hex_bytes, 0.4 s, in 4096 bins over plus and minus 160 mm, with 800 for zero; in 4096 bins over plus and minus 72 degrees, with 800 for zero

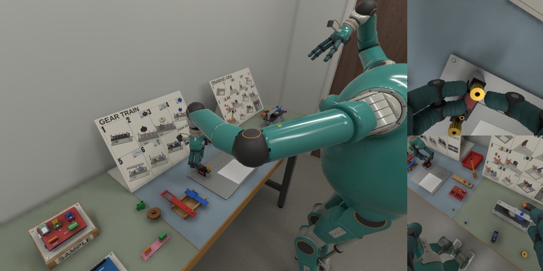R 524 183 996, -63 78 -4, 6 9 99, 126, tips 0 -75 146, 12 74 147, -12 74 147. L -31 539 682, 0 100 0, 28 0 96, 18, tips 0 18 129, 12 -17 131, -12 -16 131. Base. Camera 589, -1 51 86, 100 2 0

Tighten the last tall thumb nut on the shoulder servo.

80080080080080080000080080080080080080080080080081C8397F980B801273DBB800800800800800800800800800800800800
